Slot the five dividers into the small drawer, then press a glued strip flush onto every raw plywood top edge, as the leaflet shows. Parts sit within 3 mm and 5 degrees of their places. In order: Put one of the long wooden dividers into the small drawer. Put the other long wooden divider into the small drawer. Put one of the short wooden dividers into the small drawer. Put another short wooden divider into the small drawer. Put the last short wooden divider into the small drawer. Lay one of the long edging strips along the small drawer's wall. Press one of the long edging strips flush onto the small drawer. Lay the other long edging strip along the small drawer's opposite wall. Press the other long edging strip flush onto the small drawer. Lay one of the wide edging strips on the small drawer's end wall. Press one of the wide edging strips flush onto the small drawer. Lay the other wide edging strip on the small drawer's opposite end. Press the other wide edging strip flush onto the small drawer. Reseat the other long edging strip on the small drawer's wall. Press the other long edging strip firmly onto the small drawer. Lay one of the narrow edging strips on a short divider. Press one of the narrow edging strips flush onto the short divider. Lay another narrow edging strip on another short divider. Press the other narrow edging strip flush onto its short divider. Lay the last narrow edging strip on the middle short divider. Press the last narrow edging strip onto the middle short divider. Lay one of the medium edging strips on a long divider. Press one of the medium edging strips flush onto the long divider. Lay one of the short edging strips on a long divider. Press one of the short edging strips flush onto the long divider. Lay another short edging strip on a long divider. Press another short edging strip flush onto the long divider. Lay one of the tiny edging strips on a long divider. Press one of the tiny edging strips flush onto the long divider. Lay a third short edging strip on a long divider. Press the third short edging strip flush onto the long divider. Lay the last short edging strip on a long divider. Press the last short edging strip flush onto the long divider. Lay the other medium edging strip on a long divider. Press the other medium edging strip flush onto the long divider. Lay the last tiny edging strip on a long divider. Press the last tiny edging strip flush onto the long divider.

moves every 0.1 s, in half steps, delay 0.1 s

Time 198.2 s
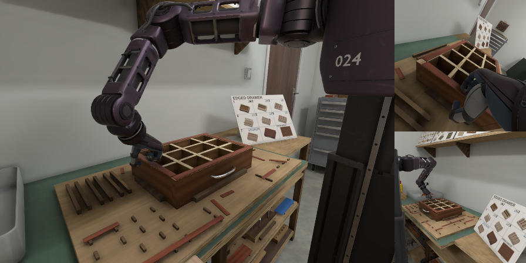C514 R464555369482597516567500574017t514519590i514560591m505536562r492534554l482533548e482464379

R502510499r500500501l500500502
R502510499
Ri499502502r500499501
Ri499502503
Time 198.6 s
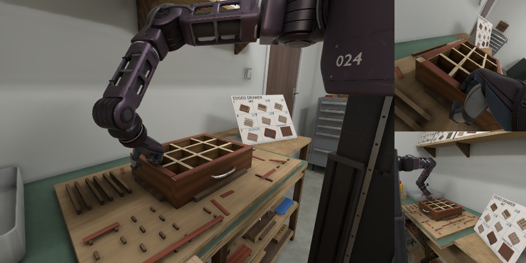C514 R464556370482597517567500574016t514519590i514559589m505536562r492534556l482533550e482465378

Ri499503504
hold
Ri499503504
R499498498i499504505
R499480498i498504505
R502456499e505468514
R502450499500500503500i500501500e505460511
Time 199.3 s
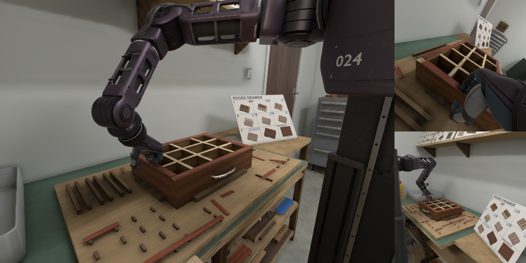C514 R464554370482597516567500574018t514519590i513562594m505536562r492534556l482533550e482462380

R503468498i501498498e503472505
R503488498
Ri500498498
hold
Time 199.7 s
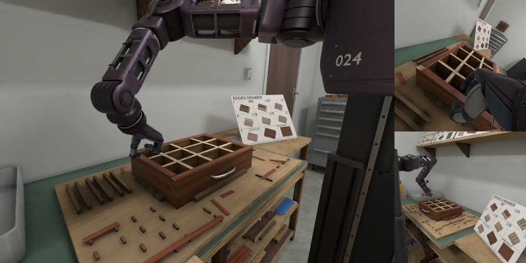C514 R464548369481597516567501574017t514519590i514561592m505536562r492534556l482533550e482458380

hold
R489486488496500505500
R474472477491500511500
R462460468486500515500
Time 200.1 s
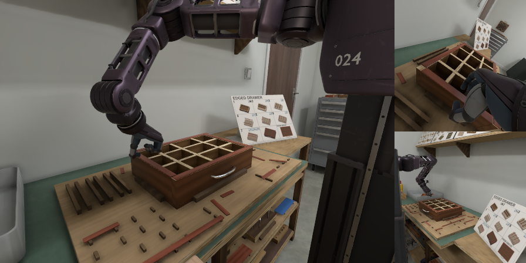C514 R463548369480597515567502574017t514519590i514560591m505536562r492534556l482533550e483458380

R460456465486498518500
R461456466486498518500
R469460470489498515500
R483474483491500509500
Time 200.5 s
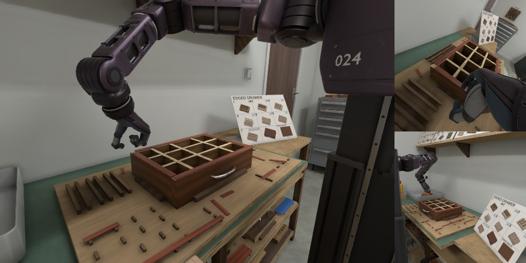C514 R455540362469595506565517574017t514519590i514560591m505536562r492534556l482533550e484453382

hold
hold
hold
B500500498
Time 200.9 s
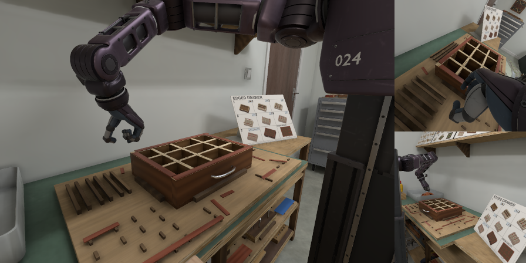C514 R452536360466594502565522573017t514519590i514560591m505536562r492534556l482533550e484452382

B499500493
B499501484
B498502475
B498502466
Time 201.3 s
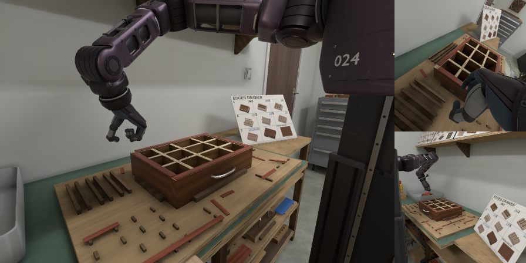C514 R453536364466594503567522571017t514519590i514560591m505536562r492534556l482533550e486452385

B497502458
B497502451
B496503443
B496503438
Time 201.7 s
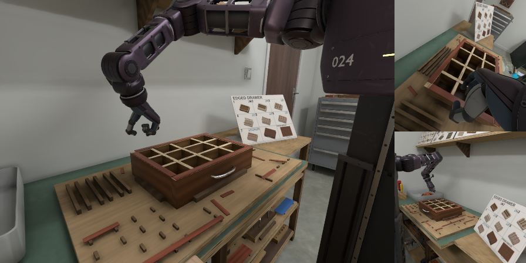C514 R462536383467594508576522561017t514519590i514560591m505536562r492534556l482533550e498452399

B495504432
B495504426
B494504421
B495504418
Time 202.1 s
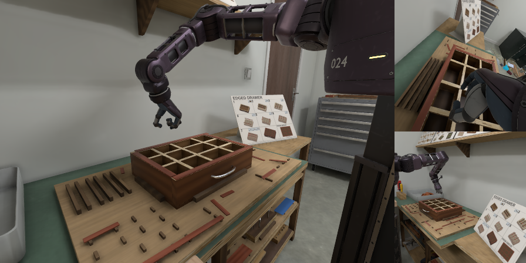C514 R476536404469594514586522546017t514519590i514560591m505536562r492534556l482533550e511452412

B494505416
B494505415
B494505414
B495505414
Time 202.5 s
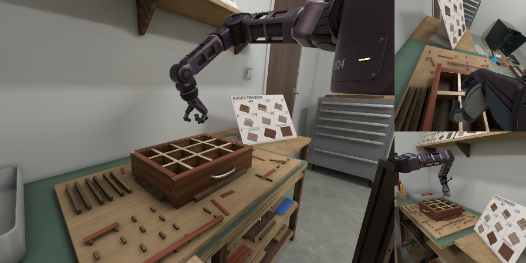C514 R501536428473594521595522524017t514519590i514560591m505536562r492534556l482533550e537452427

B494505413
B494504416
R500498497 B495504419
B495504422
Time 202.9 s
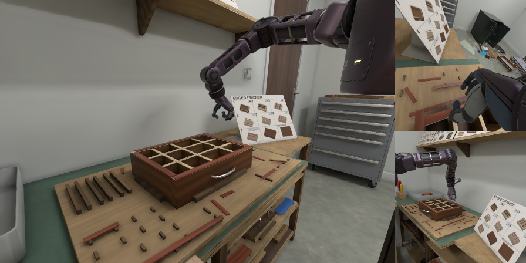C514 R535536447480594528598522497017t514519590i514560591m505536562r492534556l482533550e573452436

B495504427
B495504433
B496503438
B496503444
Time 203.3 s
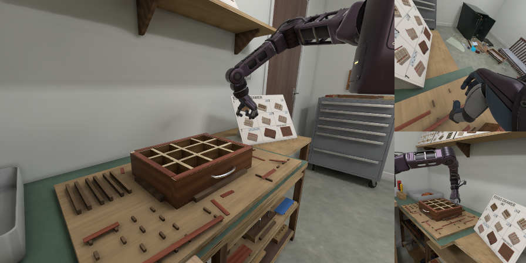C514 R559536454485594531595522480017t514519590i514560591m505536562r492534556l482533550e592452437

B497502452
B497502459
B498502467
B498502476
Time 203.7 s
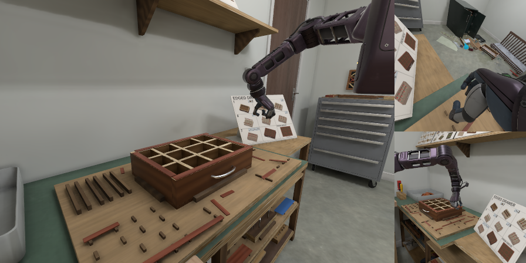C514 R578536456489594533592522467017t514519590i514560591m505536562r492534556l482533550e609452435

B499501485
hold
hold
hold
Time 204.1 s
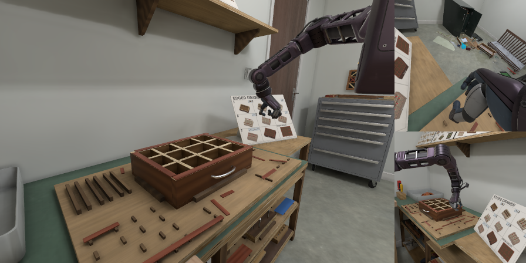C514 R584536456491594533591522464017t514519590i514560591m505536562r492534556l482533550e615452433

hold
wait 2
R499498498
R496498501504504502500
R490498503510510503500
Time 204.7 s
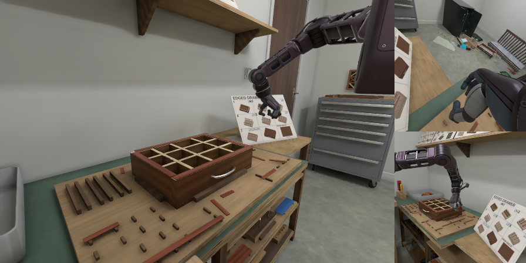C514 R583536456491594533591522464017t514519590i514560591m505536562r492534556l482533550e615452433

R485498506513516505500
R477496509517520507500
R474494511523524511500
R466494512526530513500
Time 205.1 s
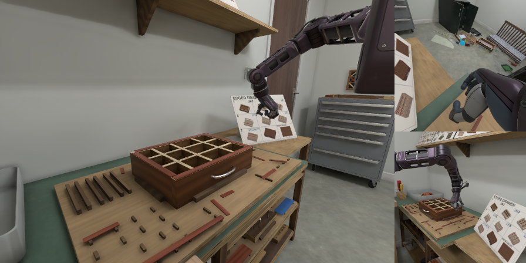C514 R581536458491591542586528457017t514519590i514560591m505536562r492534556l482533550e613452433

R462494512530536515500
R455494512533542518500
R449494512533546523500e477512499
R445494509534550527500
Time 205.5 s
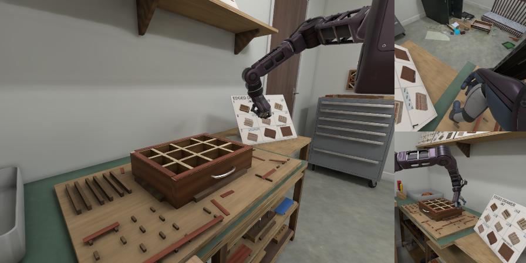C514 R573535462495579561570546446017t514519590i514560591m505536562r492534556l482533550e608452433

R443494506535554532500
R438492502533558536500
R433494496532562541500
R429496494531566544500
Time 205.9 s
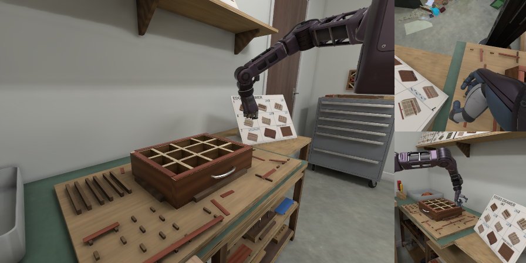C514 R562533465506563577536571439017t514519590i514560591m505536562r492534556l482533550e602455433

R426498489526568547500
R423500481522570551500
R419502476518572553500
R416504471512572555500
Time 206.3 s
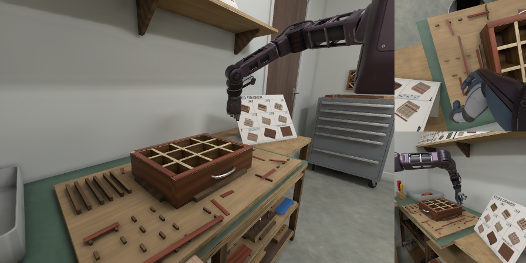C514 R548533463526553581484585449017t514519590i514560591m505536562r492534556l482533550e594457431

R412504467507572559500
R412506462503572559500
R412504459497572558500
R412504455493570559500
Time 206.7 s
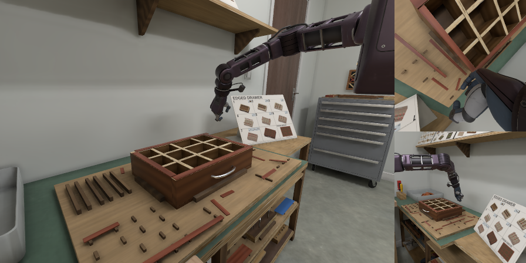C514 R531534457542562567433571476017t514519590i514560591m505536562r492534556l482533550e586461429

R413502454489566557500e464516484
R415500453486564556500e467514484
R418498453482562554500e470516485
R420498454478558552500
